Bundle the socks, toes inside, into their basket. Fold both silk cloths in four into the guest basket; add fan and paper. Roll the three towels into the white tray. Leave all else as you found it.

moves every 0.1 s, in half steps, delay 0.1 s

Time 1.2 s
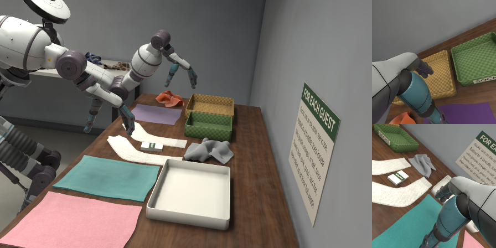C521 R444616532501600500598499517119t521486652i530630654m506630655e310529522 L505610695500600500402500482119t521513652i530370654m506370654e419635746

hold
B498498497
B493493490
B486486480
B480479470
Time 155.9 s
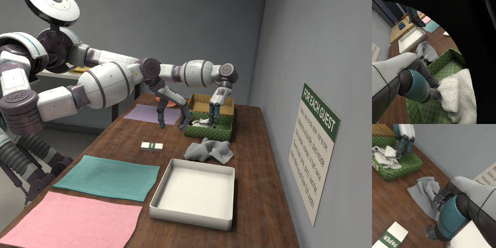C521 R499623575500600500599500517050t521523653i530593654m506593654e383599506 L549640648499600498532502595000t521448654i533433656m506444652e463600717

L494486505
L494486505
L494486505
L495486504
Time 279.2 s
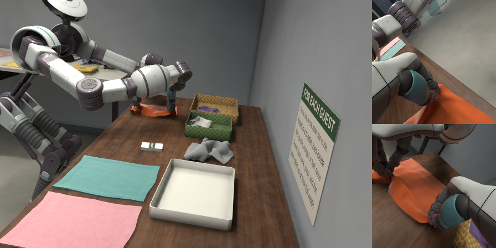C521 R495642692500600500484500599000t521549654i530564655m506561655e407612619 L449643699500600499545501589000t520450653i530440654m505440654e442624824

R502512509 L502510509
R502510509 L500510507
R500510507 L500512507
R500510507 L500512507
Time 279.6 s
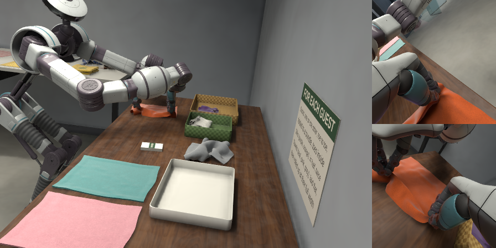C521 R496644694500600500484500599000t521549654i530564655m506561655e408613620 L449645701500600499545501589000t520450653i530440654m505440654e441626825

R500510507 L503510508
R502510509 L503508508
R502510509 L502508509
R502510509 L500510510
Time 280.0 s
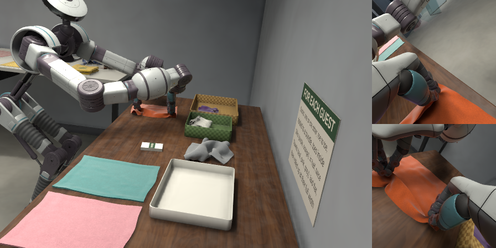C521 R496647695500600500484500599000t521549654i530564655m506561655e408614621 L449647702500600499545501589000t520450653i530440654m505440654e440627827

R502508509 L502510509
R502508509 L502510509
R502510509 L500510507
R500510507 L500508507
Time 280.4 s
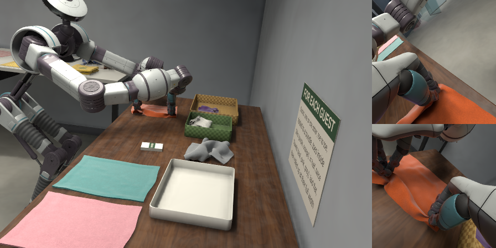C521 R496648697500600500484500599000t521549654i530564655m506561655e408615622 L449649704500600499545501589000t520450653i530440654m505440654e439628828

L501504504
hold
R500500500
hold
Lm501504498
Rt501510497i499495498m499501499 Lt503492497i499502499m501498499
R500498500t501497499i500509501m499511500 Lt502504499i500490501m501488500
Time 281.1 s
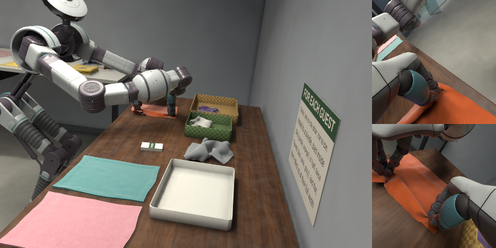C521 R496649698500600500484500599000t521549654i530564655m506561655e408615622 L450649705500600499545501589000t520450653i530440654m505440654e438628829

Rt500488500i500516501m500512499 L500498500t501514500i501482501m501483500
Rt501485500i500513499m500515500 Lt502515500i500483501
Ri500511499m500512500 Lt501511501i500485501m500489501
Rt500495500i500504499 Li499494499
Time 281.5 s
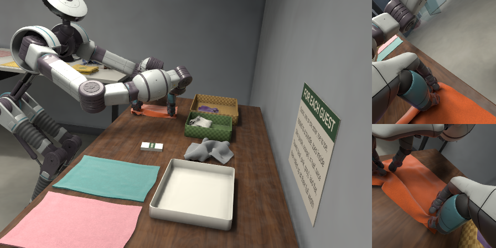C521 R496649698500600500484500599014t521540653i530577656m506573654e409615622 L450649705500600499545501589015t521460653i531425655m506425654e439628829

Rm500503501
hold
Ri500499500
hold
hold
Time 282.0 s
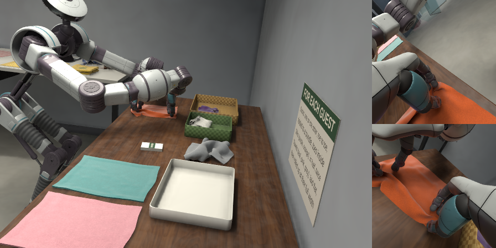C521 R496649698500600500484500599025t521535653i530580655m506580655e409615622 L450649705500600499545501589025t522464654i530420654m506419655e439628829

R500494500t500504500i500497500m500496500 L500494500t500495500i500502501m500504500
R500486500t500505500i500495500m500494500 L500488500t500493500i500503501m500506500
R500482500t500505500i500495500 L500482500i500504500
R500482500t500505500i500495500m500495500 L500484500t500495500i500507500m500505500
R500484500t500503499i500498499m500498499 L500484500t500496499i500504499m500502499
